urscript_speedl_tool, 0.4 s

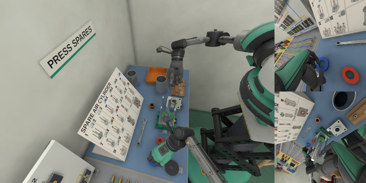R 123 485 468, -26 5 -97, 2 100 5, 12, tips 15 28 124, 15 66 125, 7 43 74, -10 40 66, -22 39 60. L 35 706 191, 0 100 0, 90 0 43, 12, tips 17 -28 106, 18 -66 108, 6 -43 74, -10 -40 66, -21 -39 60. Base. Camera 729, -7 74 67, 100 10 0

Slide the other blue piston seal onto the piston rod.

speedl(in_tool([0.000, 0.000, 0.000, 0.00, 0.00, 0.00]), a=5) # right
rq_move(222) # right
set_thumb([0.000, 0.000, 0.000]) # right
set_index([0.000, 0.000, 0.000]) # right
set_middle([0.000, 0.000, 0.000]) # right
set_ring([0.000, 0.000, 0.000]) # right
set_little([0.000, 0.000, 0.000]) # right
speedl(in_tool([-0.004, 0.002, 0.058, 0.02, 0.00, 0.00]), a=5) # left
rq_move(221) # left
set_thumb([0.000, 0.000, 0.000]) # left
set_index([0.000, 0.000, 0.000]) # left
set_middle([0.000, 0.000, 0.000]) # left
set_ring([0.000, 0.000, 0.000]) # left
set_little([0.000, 0.000, 0.000]) # left
set_base([0.000, 0.000, 0.000])
